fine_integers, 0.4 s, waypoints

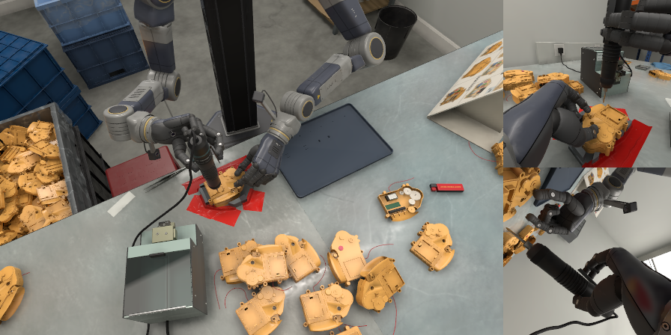R 523 -195 204, 95 28 13, -28 96 0, 38, tips 18 21 125, 23 75 125, 7 73 125, -10 43 56, -22 42 51. L 504 -131 55, 5 -75 -66, -91 24 -34, 13, tips 16 -27 124, 15 -67 126, 6 -43 74, -10 -41 67, -21 -39 60. Base. Camera 883 -178 738, -50 11 -86, 28 96 -4
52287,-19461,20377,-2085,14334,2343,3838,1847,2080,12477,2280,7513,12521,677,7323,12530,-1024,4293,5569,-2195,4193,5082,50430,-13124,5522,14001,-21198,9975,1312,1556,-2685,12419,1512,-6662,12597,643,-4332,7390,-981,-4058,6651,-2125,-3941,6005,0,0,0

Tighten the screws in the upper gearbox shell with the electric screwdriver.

52592,-21297,19026,-2076,14318,2327,2218,1557,3191,12274,2235,6976,12438,630,6637,12340,-1024,4293,5669,-2169,4174,5160,50395,-13189,5188,14158,-21277,9923,2077,946,-1866,12413,1516,-6546,12476,646,-4326,7396,-1033,-3995,6637,-2158,-3945,5922,10,0,1
